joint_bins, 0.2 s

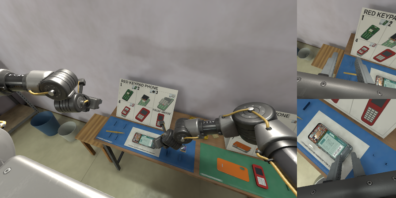R joints 78 -3 -126 88 -29 -29 -57, 485 86 72, 32 38 -87, 76 -65 0, 24. L joints 94 69 -103 140 -83 -53 -14, 471 440 313, 69 24 -68, 17 -97 -17, 42. Torso joints 838. Camera 127 27 775, 68 23 -70, 32 -95 0

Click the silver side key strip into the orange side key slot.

123 133 132 126 136 130 108 55 158 111 83 127 128 127 162 98 128
